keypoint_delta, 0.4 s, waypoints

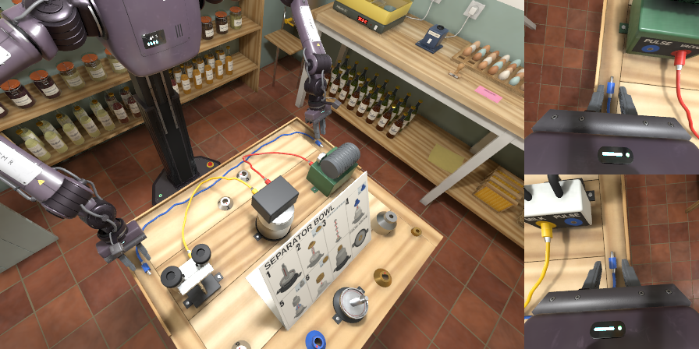R -308 802 207, 28 91 -32, -75 0 -67, 36. L 303 802 751, 29 91 -31, -73 -1 -69, 27. Base. Camera 867, 6 83 55, 100 -7 0

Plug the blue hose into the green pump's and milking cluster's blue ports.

R501550502500500501500500501 L502551500498499500500499499 B500500500
